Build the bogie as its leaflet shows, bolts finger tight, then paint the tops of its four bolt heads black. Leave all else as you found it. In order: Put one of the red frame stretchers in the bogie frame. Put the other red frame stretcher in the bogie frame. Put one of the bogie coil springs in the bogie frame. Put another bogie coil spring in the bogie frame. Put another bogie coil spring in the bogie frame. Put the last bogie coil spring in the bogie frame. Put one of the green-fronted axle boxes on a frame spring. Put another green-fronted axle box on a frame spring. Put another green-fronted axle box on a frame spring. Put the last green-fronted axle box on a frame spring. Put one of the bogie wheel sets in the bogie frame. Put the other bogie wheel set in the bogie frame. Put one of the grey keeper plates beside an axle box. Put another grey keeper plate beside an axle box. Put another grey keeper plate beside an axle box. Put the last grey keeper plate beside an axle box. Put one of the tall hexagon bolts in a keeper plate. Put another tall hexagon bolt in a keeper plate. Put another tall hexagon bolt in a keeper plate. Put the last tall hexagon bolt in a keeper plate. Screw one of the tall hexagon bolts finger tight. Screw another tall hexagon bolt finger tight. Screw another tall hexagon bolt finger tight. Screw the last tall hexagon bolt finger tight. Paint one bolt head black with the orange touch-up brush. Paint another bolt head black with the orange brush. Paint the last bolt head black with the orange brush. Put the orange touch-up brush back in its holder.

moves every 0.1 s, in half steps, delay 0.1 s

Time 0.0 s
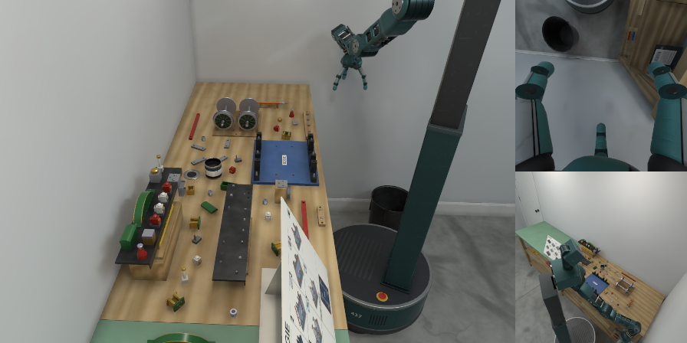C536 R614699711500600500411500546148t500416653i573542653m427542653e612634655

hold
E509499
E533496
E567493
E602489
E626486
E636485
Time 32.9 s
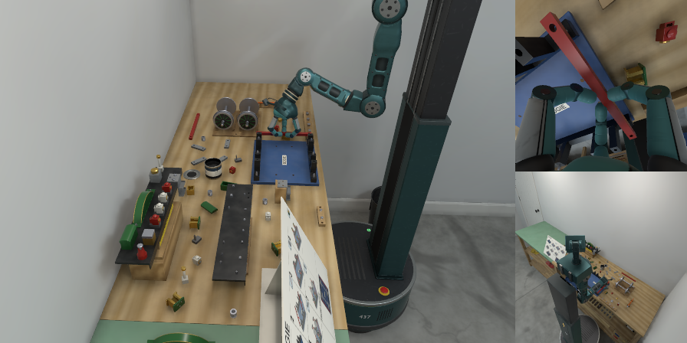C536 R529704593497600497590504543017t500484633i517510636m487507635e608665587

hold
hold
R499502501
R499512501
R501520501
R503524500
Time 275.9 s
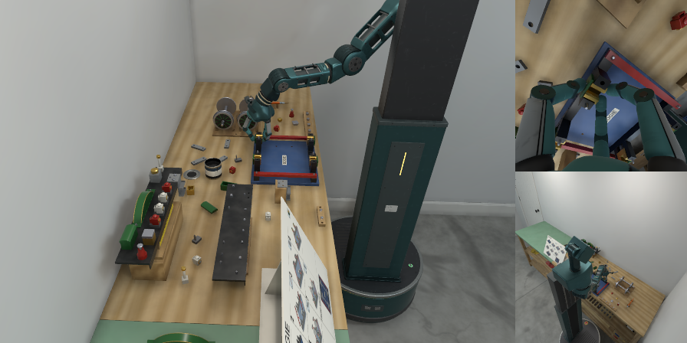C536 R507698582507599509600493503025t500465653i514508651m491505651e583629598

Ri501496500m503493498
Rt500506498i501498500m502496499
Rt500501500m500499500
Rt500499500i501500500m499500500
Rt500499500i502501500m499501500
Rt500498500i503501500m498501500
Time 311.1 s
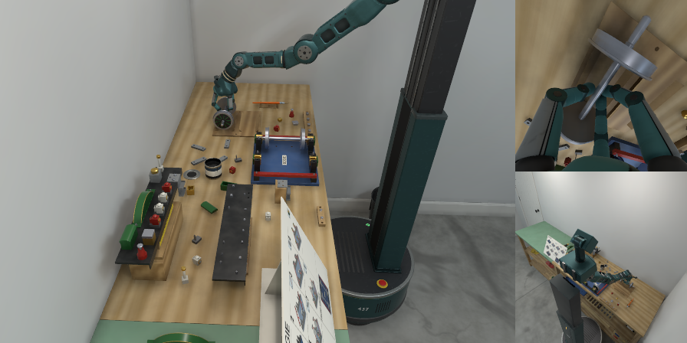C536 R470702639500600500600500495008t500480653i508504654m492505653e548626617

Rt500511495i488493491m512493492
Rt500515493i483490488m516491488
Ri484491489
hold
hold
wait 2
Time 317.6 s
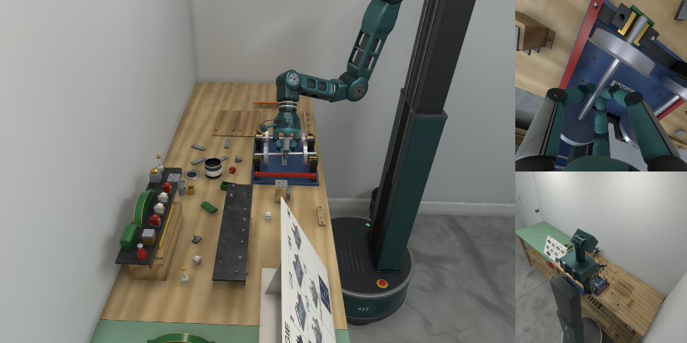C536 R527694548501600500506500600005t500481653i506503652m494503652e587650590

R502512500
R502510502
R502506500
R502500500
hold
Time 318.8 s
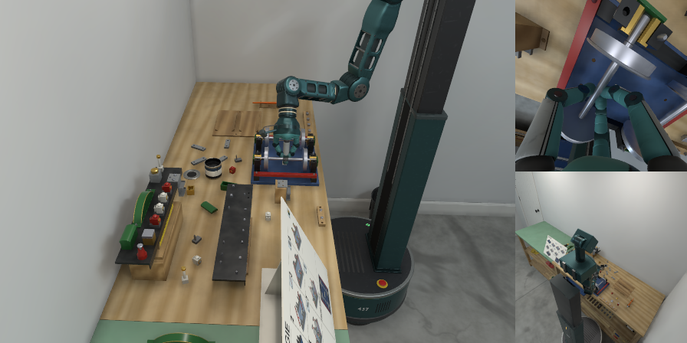C536 R527698548501600500507500600005t500481653i506503652m494503652e589650590

hold
R502500502500500500500m514492490
Rt500509495i492496494m507496494
Rt500500498i506504499m494504499
Rt500493500i516509501m484509501
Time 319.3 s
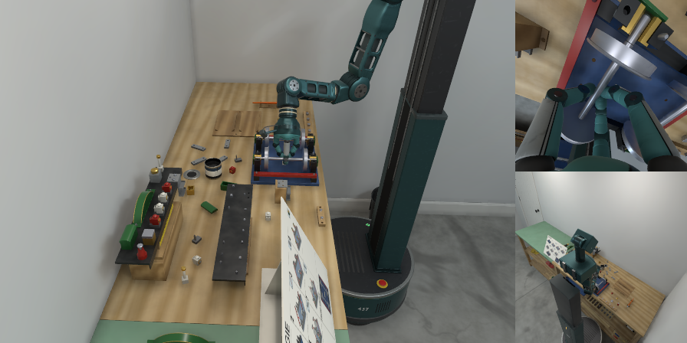C536 R527699548500600500507500600005t500481653i506503652m494504651e589650590

Rt500493500i516509501m484509501
Rt500493500i513508501m487507501
Rt500497500i506503501m494503501
Rt500499500
R500500500t500501500
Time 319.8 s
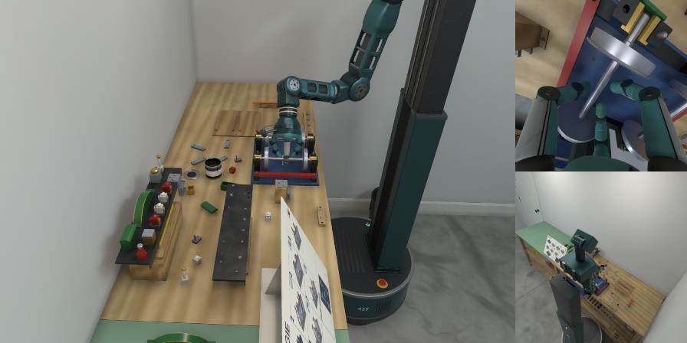C536 R527698548500600500507500600036t500473652i523513652m477513652e589650590

R500490500m501500500
R500478500
R500460500
R500446500
R500436500
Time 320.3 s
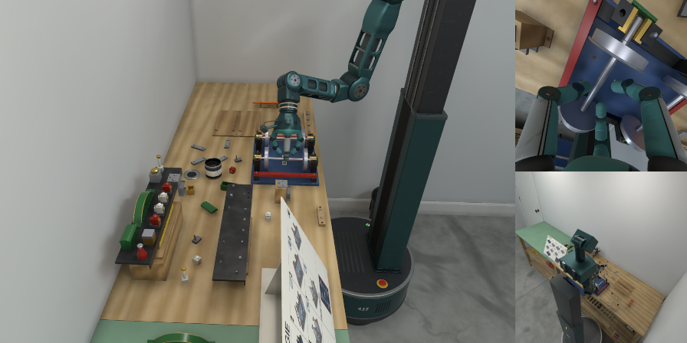C536 R527693548500600500507500600036t500474652i523513653m477513653e588650590

R500440500
R500462500
R500486500
hold
hold
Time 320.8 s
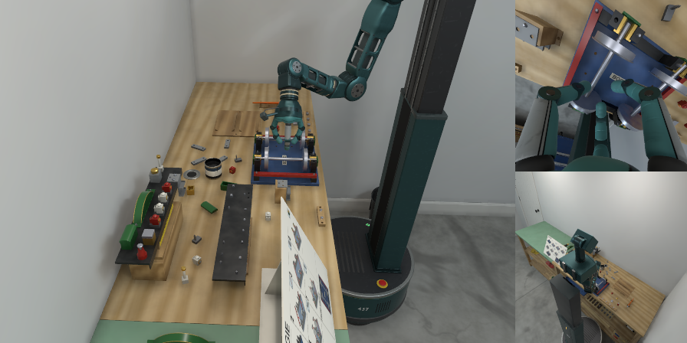C536 R527683548501600500507500600036t500474652i523513653m477513653e585649589

hold
hold
hold
R498500498
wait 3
R490482506500502500500t500497500i502501500m497501500
R478464516500506500500
R450446530500514500500
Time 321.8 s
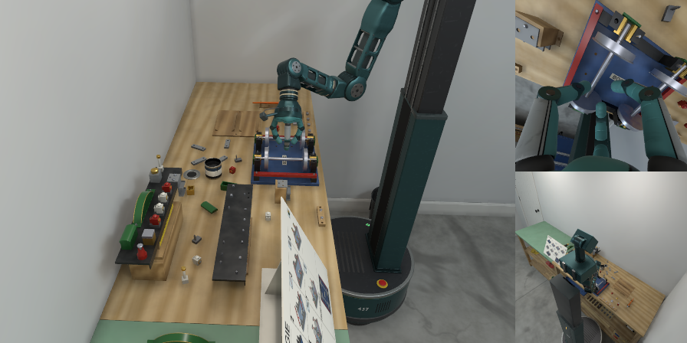C536 R527682548501600500507500600037t500473652i523514653m477513653e584649589

R426440543500520500500
R411436553500522500500
R409436555502522500500
R409436553502520500500
R411436553500518500500
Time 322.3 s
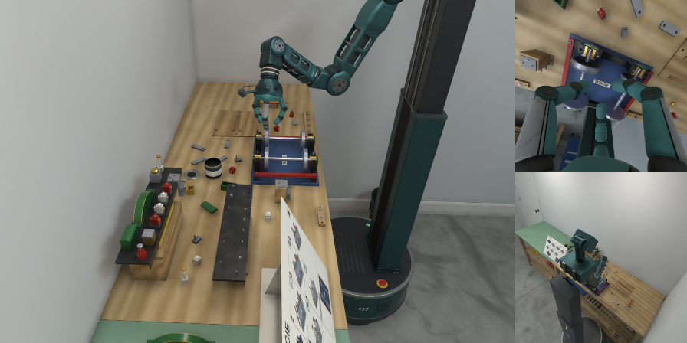C536 R509667559501600500523500597042t500471652i525514653m475515653e568643589

R411436553500516502500
R411436553502516502500
R411436553502516502500
R411436553500514500500
R409436553500512500500
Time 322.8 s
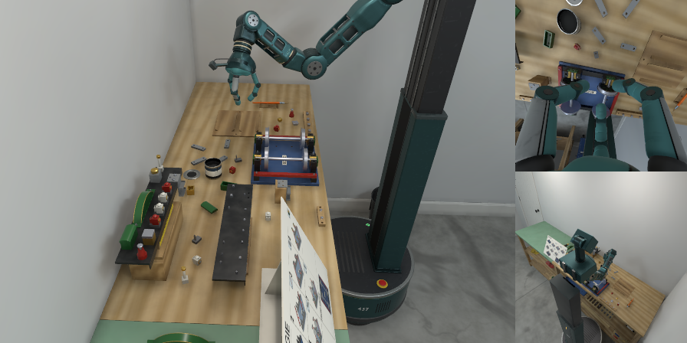C536 R484649574500600500538500592042t500471652i525514653m475515653e544625594

R409436553500512502500
R411436553500510502500
R416438551500510502500
R432450541500508502500
R452466530
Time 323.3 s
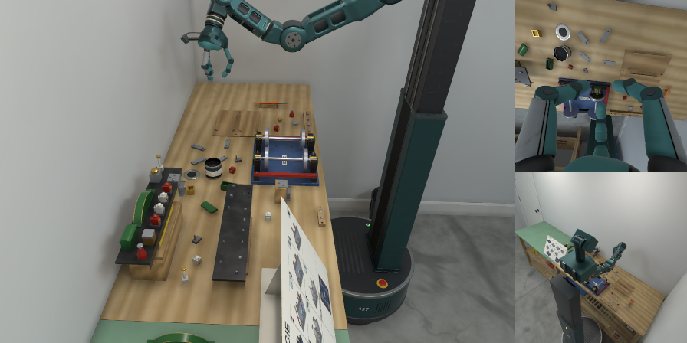C536 R463635586501600500546500589042t500471652i525514653m475515653e530606600

R476482514
hold
hold
hold
hold
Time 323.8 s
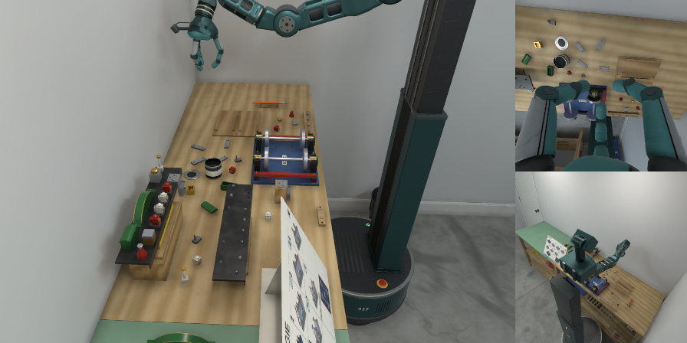C536 R457630590500600500548500588042t500471652i525514653m475515653e527597602

R500502500
R500508500500502500500e500508500
R500518500e500518500
R500526500e500528500
R500534500e500534500
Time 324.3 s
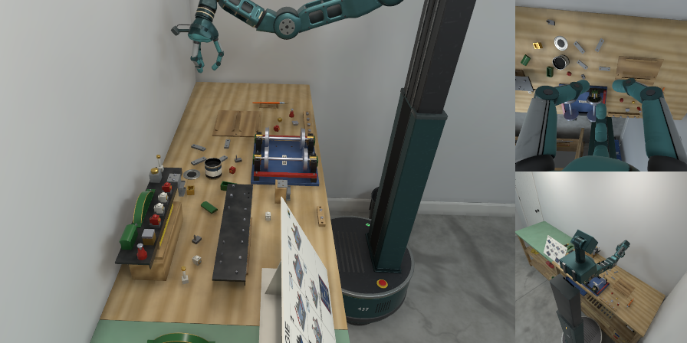C536 R457632590500600500549500587042t500471652i525514653m475515653e527598602

R500542500e500540500
R500550500e502546500
R500552500e502546500
R500542500e500540500
R500538500e500538500
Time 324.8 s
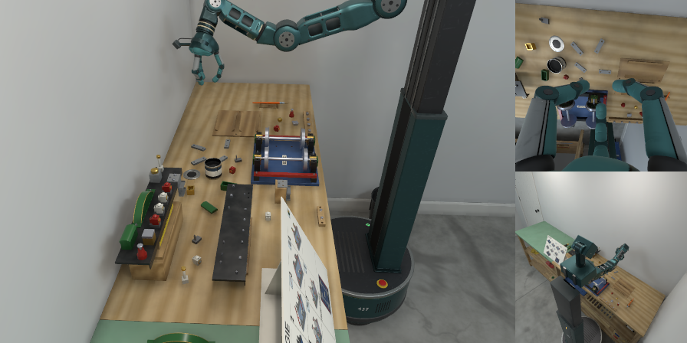C536 R457645590500600500549500587042t500471652i525514653m475515653e527611602

R500538500e500540500
R500542500e500542500
R500540500e500542500
R500542500e500542500
R500540500e500542500
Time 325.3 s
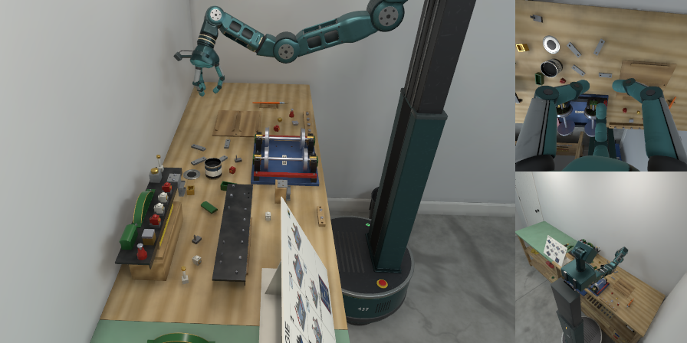C536 R457655590500600500549500587042t500471652i525514653m475515653e527621602

R500540500e500542500
R500542500e500544500
R500544500e500544500
R500546500e500544500
R500544500e500542500
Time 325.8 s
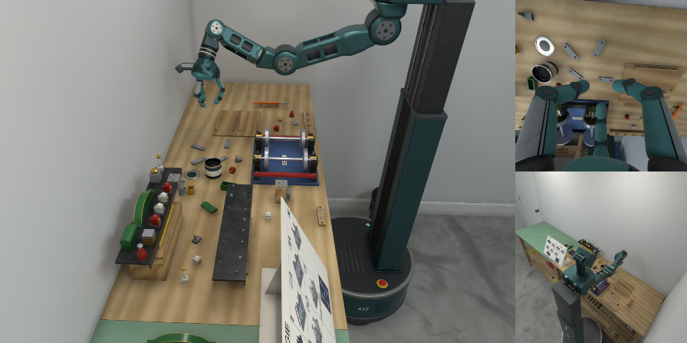C536 R457667590500600500549500587042t500471652i525514653m475515653e527633602

R500542500e500542500
R500540500e500542500
R500542500e500544500
R500544500e500544500
R500542500e500544500
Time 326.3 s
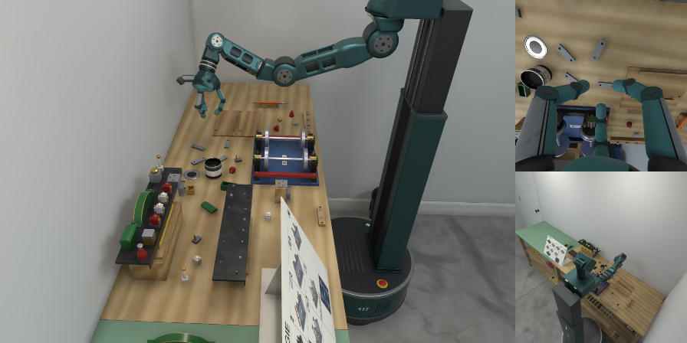C536 R457676590500600500549500587042t500471652i525514653m475515653e527641602

R500544500e500544500
R500544500e500544500
R502544500e500544500
R500540500e500542500
R500542500e500544500
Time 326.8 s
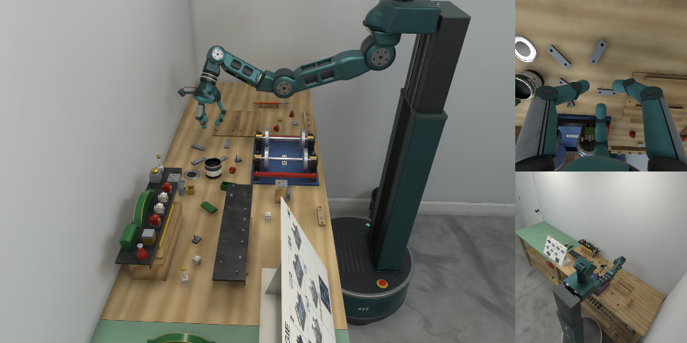C536 R457688590500600500549500587042t500471652i525514653m475515653e527653602

R500544500e500544500
R500544500e500542500
R500540500e500540500
R500536500e498538500
R500528500e498536500
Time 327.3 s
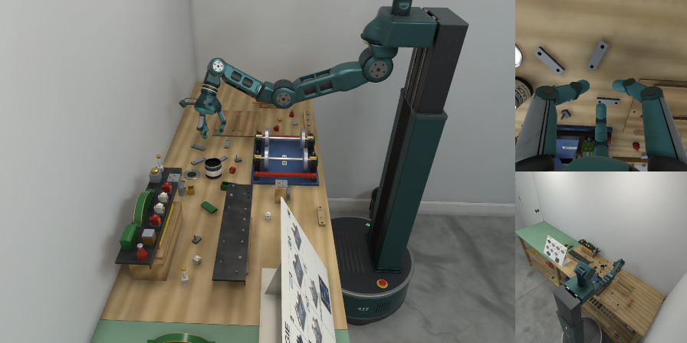C536 R457699590500600500549500587042t500471652i525514653m475515653e527665602

R500520500e498526500
R500510500
hold
hold
hold
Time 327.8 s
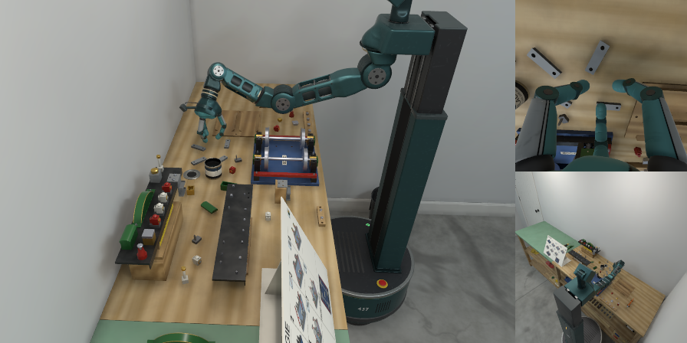C536 R457702590500600500549500587042t500471652i525514653m475515653e527669602

hold
R480502500500500504500
R458500498500498508500
R446500497500498510500
R450502496500500510500
R468502498
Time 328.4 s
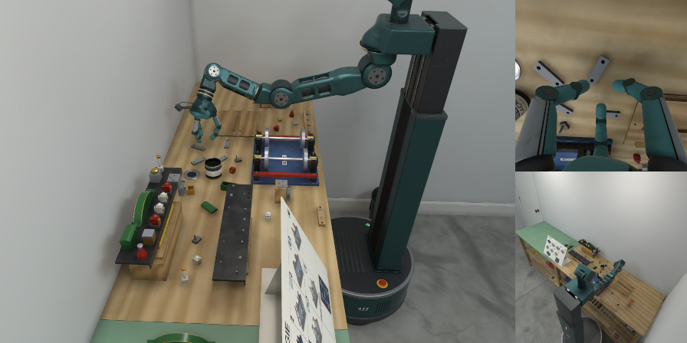C536 R450702590496600500548502588042t500471652i525514653m475515653e524662602

hold
hold
hold
Ri501500500
Rt500492503i507504502m493504502
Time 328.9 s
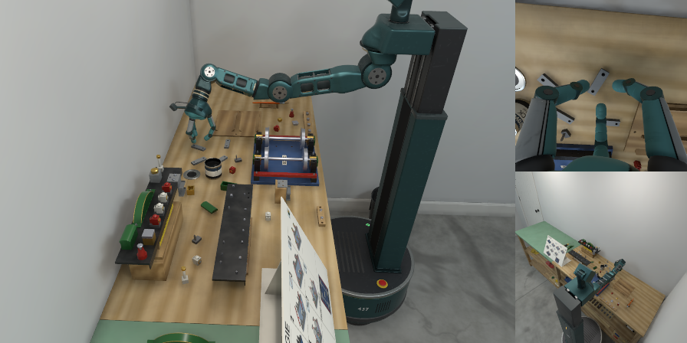C536 R446702590493600500548504588042t500471652i525514653m475515653e523657602

Rt500475505i522513504m478513504
Rt500457502i537522502m463521502
Rt500459498i539523498m461523498
Rt500473496i528516495
Rt500484496m486508496
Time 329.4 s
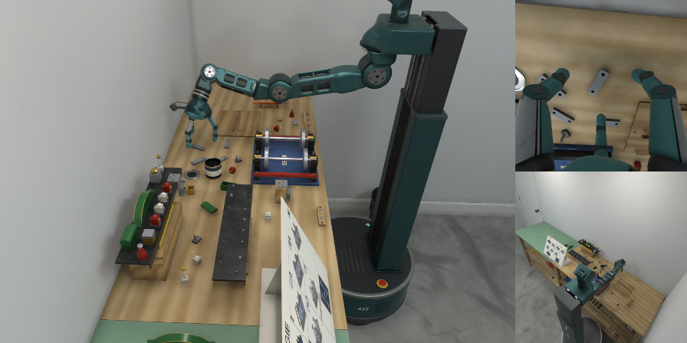C536 R446702590493600500548504588133t500425655i565537656m435537655e523657602

Ri505503498
hold
Rt500501500
Rt500507500i497499500m502499500
Rt500514500i492496500m507496500
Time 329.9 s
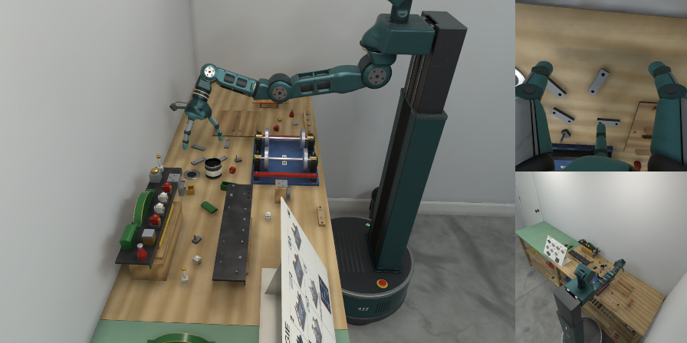C536 R446702590493600500548504588148t500415652i573542653m427542652e523657602

Rt500512500i490494500m510494500
Rt500509500i491495500m510494500
Rt500505500i491495500m509495500
Rt500504500i491495500m510495500
Rt500504500i491495500m510494500
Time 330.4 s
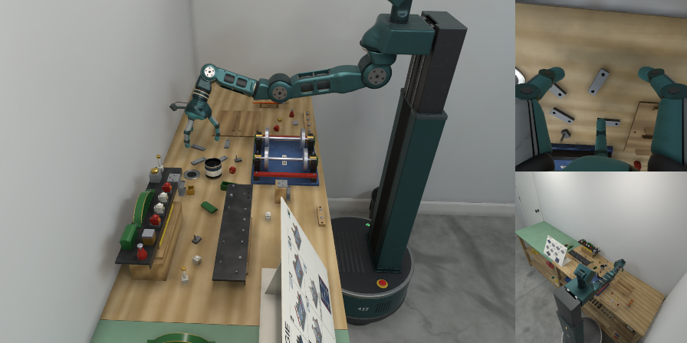C536 R446702590493600500548504588120t500432653i559534653m441534653e523657602

Rt500506500i491495500m510494500
Rt500507500i491495500m510494500
Rt500508500i491495500m510494500
Rt500508500i490494500m510494500
Rt500508500i490494498m510494495
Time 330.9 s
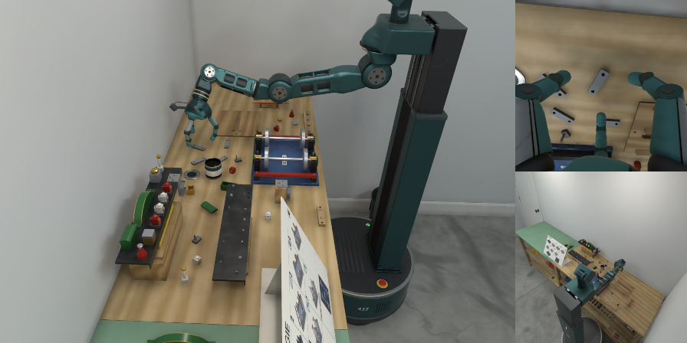C536 R446702590493600500548504588088t500443653i544525653m458524653e523657602

Rt500508500i490494493m510494490
Rt500508500i490494488m510494486
Rt500511495i490494486m509495488
Rt500512491i492495490m503498493
Rt500511488i497498495m503498497
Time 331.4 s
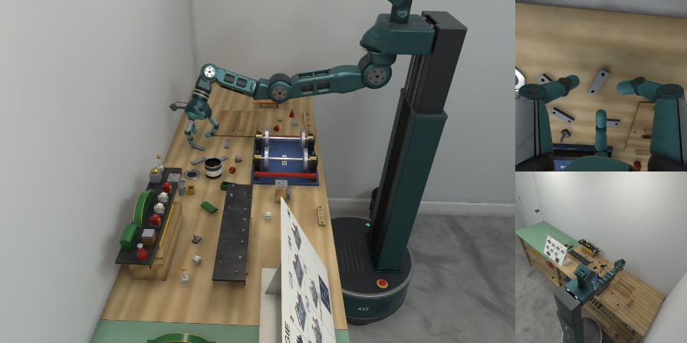C536 R446702590493600500548504588055t500457650i528516639m473516638e523657602

Rt500512489i498499499
Rt500507497i499499499m504498499
Rt500497502i499500500m501500500
Rt500498499
Rt500502496
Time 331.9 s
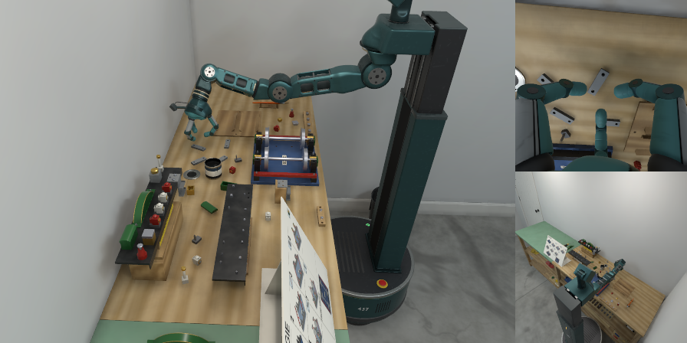C536 R446702590493600500548504588045t500466641i526515636m475514636e523657602

hold
Rt500503499i495497498m504498498
Rt500500499i499500500m500500501
Rt500501500
Ri502501501m498501501
Rt500501500
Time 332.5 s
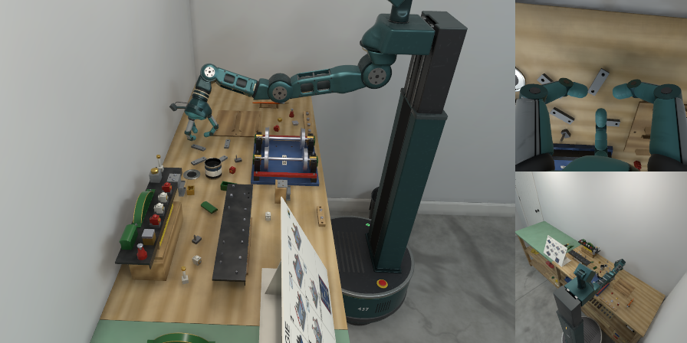C536 R446702590493600500548504588041t500471637i525514636m475515636e523657602

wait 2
R500516500
R500532500
R500544500
R500542498
R500540498
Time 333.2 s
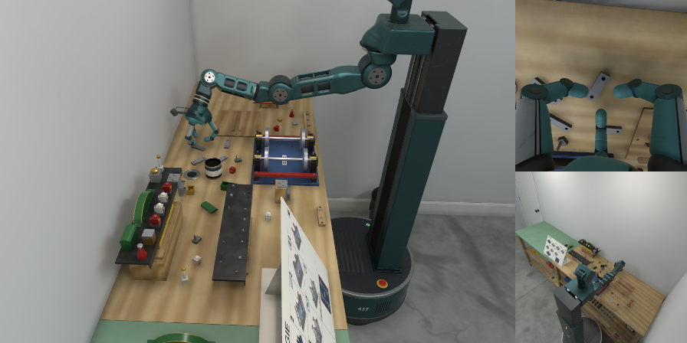C536 R446708590493600500548504588041t500471637i525514636m475515636e524659602

R500534500
R500524500
R500516500
R500508500
hold
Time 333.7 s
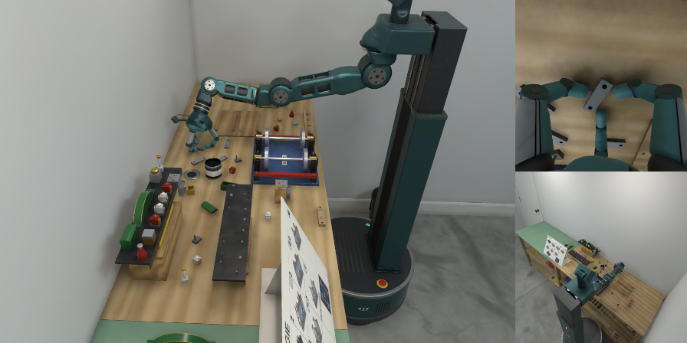C536 R446715589493600500548504588041t500471637i525514636m475515636e524661602

hold
Rt500504500i498499500m502499501
Rt500506500i496498500m503498501
Ri496498500
Rt500504500i496498500m504498501
Rt500503500i496498500m504498501
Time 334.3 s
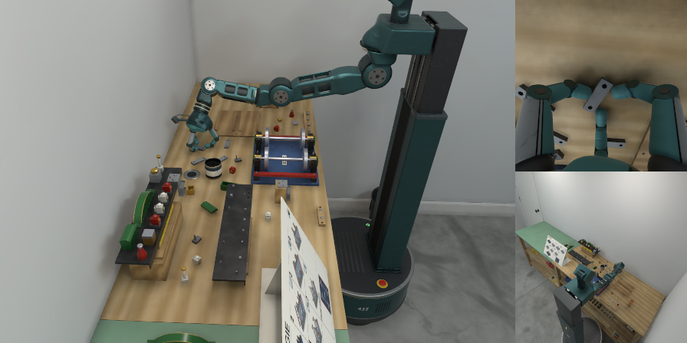C536 R446715589493600500548504588033t500476637i521512636m478513636e524661602

Rt500503500i496498500m504498501
Rt500503500i496498500m504498501
Rt500498499i496497500m504498500
Rt500500499i499499499m501500500
Rt500502498i497498498m502499498
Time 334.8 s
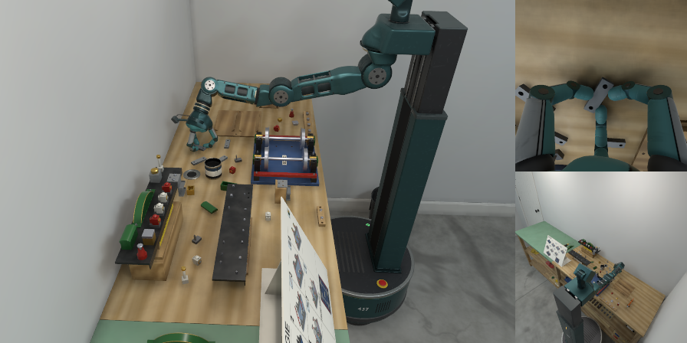C536 R446715589493600500548504588025t500478637i517510637m482510636e524661602

Rt500505497i495497496m504498497
Rm505497497
Rt500505498
hold
hold
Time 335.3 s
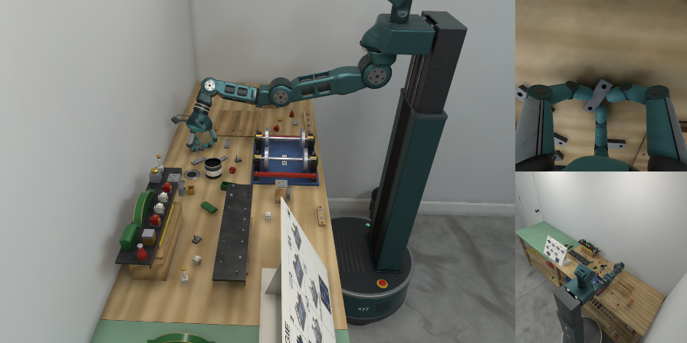C536 R446715590493600500548504588022t500478636i515509635m485509635e524661602

hold
R500492500
R500484500
R498480500
R498474500
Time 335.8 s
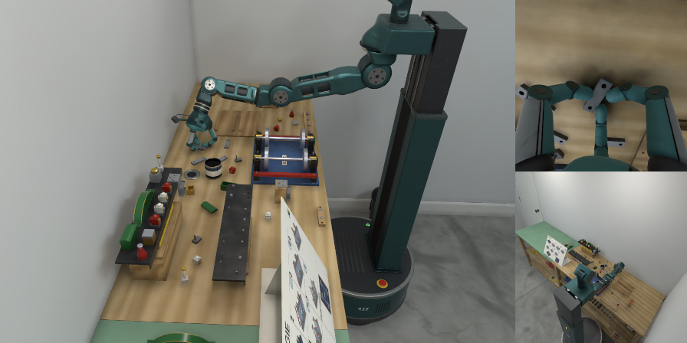C536 R446714590493600500548503588021t500478636i514508635m485509635e524661602

R500452498500500504500
R498426492500500510500t500506497i498498498m502498499
R492406476500498514500
R486400456500496514500
R477410430498494514500
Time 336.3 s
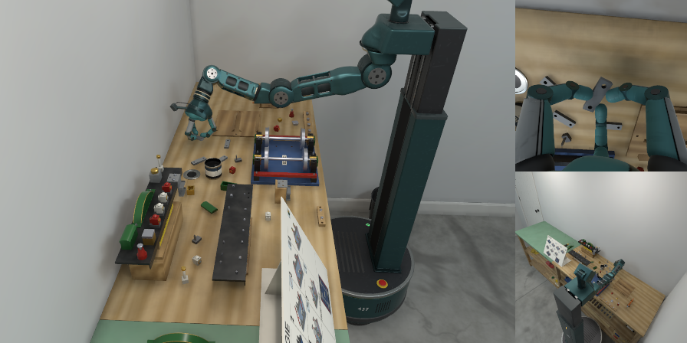C536 R445700588487599500548506588021t500478636i514508635m485508635e524661601

R473432410498492514500
R475456392498488514500i498498499m502498499
R479474384496488516500
R489486380496488514500i498497499m502498499
R499494380496488512500i498497498m502498498
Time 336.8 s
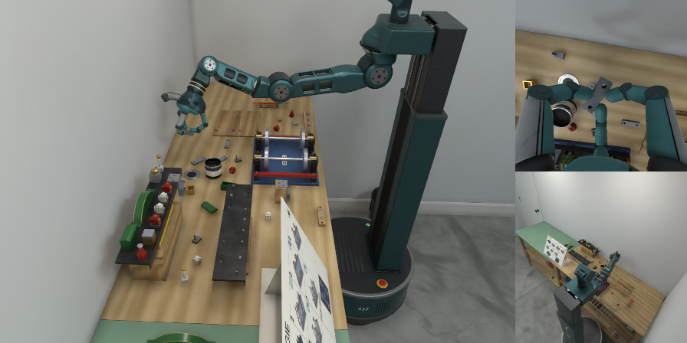C536 R438684564475597496539514591020t500478636i514508635m485508635e522651589

R509498380496486508500i498497498m502498498
R519500380496486506500i498497498m501498498
R529500382498486502500i498497498m501498498
R539502384498486500500i498497498m501497498
R547498388498484500500i498497498m501497499
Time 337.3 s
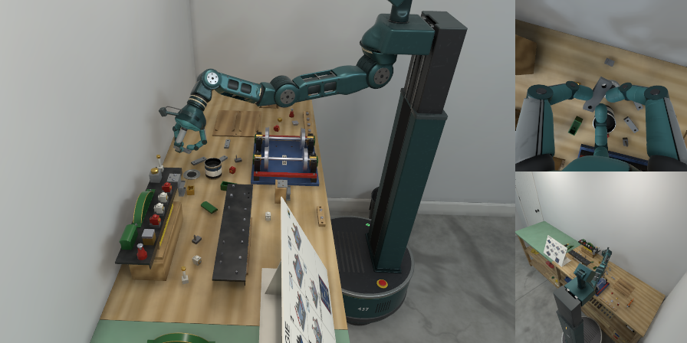C536 R441684534470595491527518594020t500478636i514508636m485508635e525648574

R557498393498484498500i499497498m501497499
R565498397498484498500i499497498m501497499
R571500401500484498500i499497498m501497498
R579502407500486496500i499497499m501497499
R583498411502486494500i499497499m501497499
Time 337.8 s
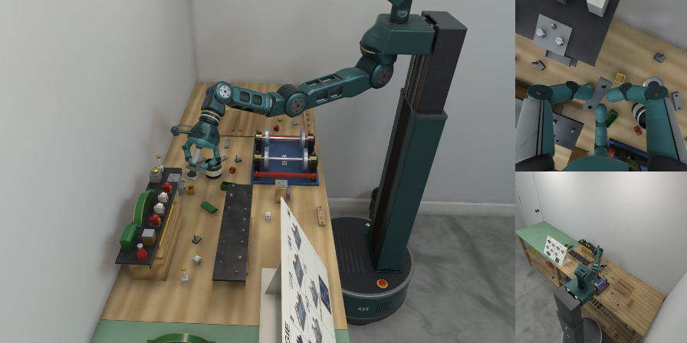C536 R456683506473595486514519597020t500478636i514508635m485508635e531651560

R589500419502484494500i499497499m501497499
R595498423502484494500i499497498m501497498
R601502431502484494500i499497498m501497498
R603498435504484494500i499497498m501497498
R607500443504484494500i499497499m501497499
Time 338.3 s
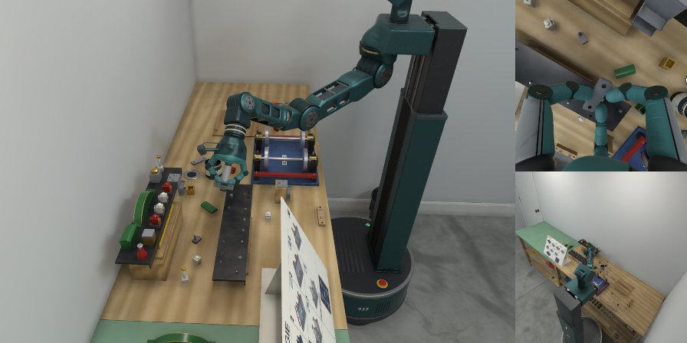C536 R479683485479597484502516599020t500478636i514508635m485508635e540658548

R611498447504484494500i499497499m501497499
R612500455504484494500i499497499m501497499
R614500461504484494500i499497498m501497498
R616500471504484494500i499497498m501497498
R620498477504484494500t500506496i499497498m500497498
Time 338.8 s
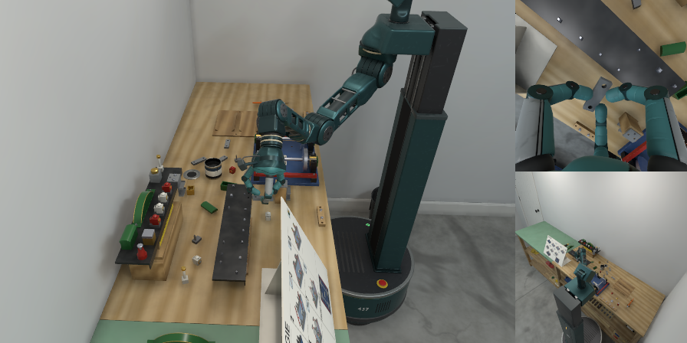C536 R510684471486598485487513598020t500478636i514508636m485508635e554667537

R620500483504484494500i499497499m500497499
R622500489504484494500i499497499m500497499
R622504497506484494500i499496499m500497499
R622506503506484494500i499496499m500497499
R620514511506484494500i499496498m500497499
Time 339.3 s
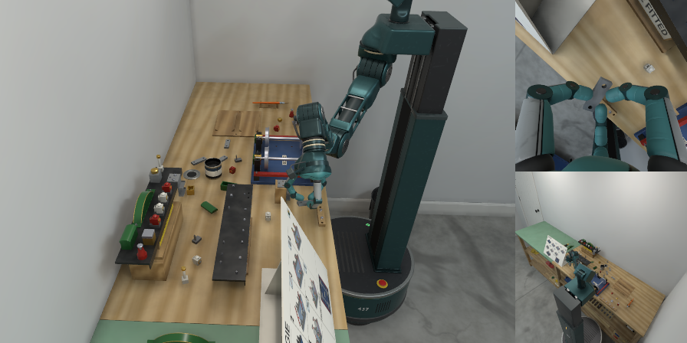C536 R542684468492599488474510596021t500478636i514508636m485509635e567676532

R618520519506484494500i500496498m500497499
R612536525506484496500t500505498i497498497m503498498
R604550527508484496500
R586572525512488494500
R566588521514490494500
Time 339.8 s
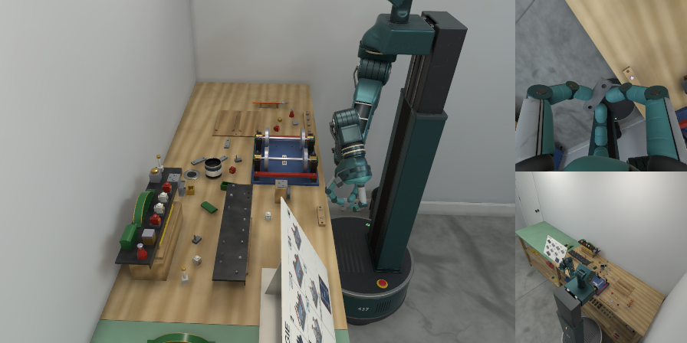C536 R568691473496600491462507592021t500478636i514508635m485509635e579686532

R538582512512494496500
R516564506508498496500
R502534502504500498500
hold
hold
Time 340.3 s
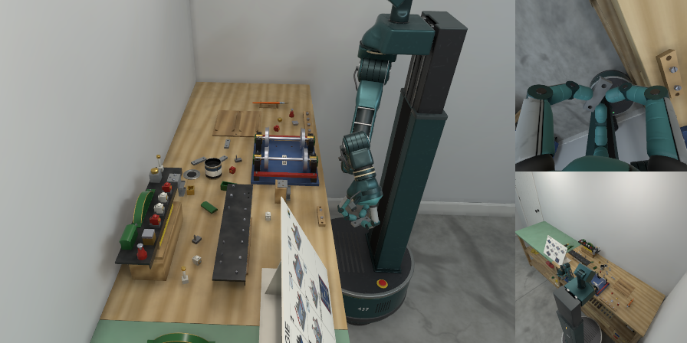C536 R577709476500600500458500591020t500478636i514508635m485508635e586696538

hold
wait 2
R500494500
R500486500e500488498
R500478500e500478500
R500470500e500468502
